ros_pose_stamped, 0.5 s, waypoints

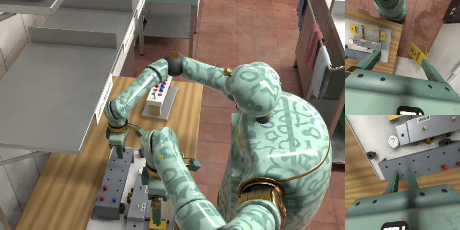R 516 -125 139, -1 0 -100, 3 100 0, 22. L 323 230 352, 0 1 -100, 0 100 1, 110. Base. Camera 233 870 1221, 7 -75 -66, -99 -11 2
right_pose: {position: {x: 0.5162, y: -0.1252, z: 0.1394}, orientation: {x: -0.014, y: -1.000, z: 0.001, w: 0.004}}
right_gripper: {position: 0.0223}
left_pose: {position: {x: 0.3227, y: 0.2302, z: 0.3520}, orientation: {x: -0.001, y: 1.000, z: 0.003, w: 0.000}}
left_gripper: {position: 0.1100}
base: {forward: 0.0000, left: 0.0000, turn_left: 0.000}

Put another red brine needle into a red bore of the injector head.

right_pose: {position: {x: 0.5458, y: -0.0122, z: 0.1275}, orientation: {x: -0.003, y: -1.000, z: -0.002, w: -0.001}}
left_pose: {position: {x: 0.3226, y: 0.2303, z: 0.3519}, orientation: {x: -0.001, y: 1.000, z: 0.002, w: 0.000}}
base: {forward: -0.0001, left: -0.0002, turn_left: 0.000}
